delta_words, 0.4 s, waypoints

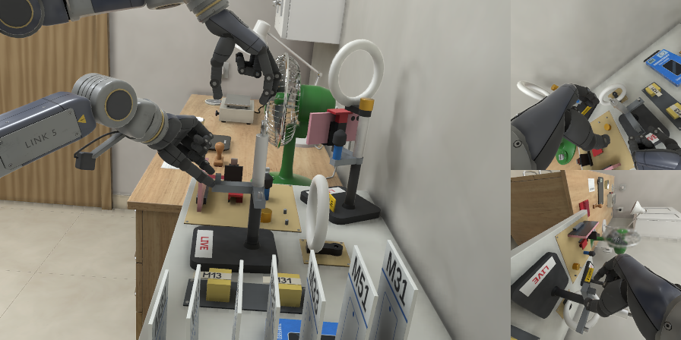R -57 302 762, 76 65 6, -9 0 100, 23, tips 16 20 125, 15 73 126, 7 44 74, -10 40 66, -21 39 59. L -10 165 802, 0 100 0, -100 0 2, 65, tips 15 -8 124, 24 -86 125, 6 -89 125, -10 -40 66, -21 -39 59. Camera 453, 3 35 94, 100 -9 0

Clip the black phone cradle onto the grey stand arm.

R left 8 up 21 near 11 cw 11 tipleft 9 open 1t499500500i500500500m500500500r500500500l500500501 L left 40 down 21 away 45 ccw 17 tipleft 1 close 26t500490500i500514500m500518500r500500500l500500500
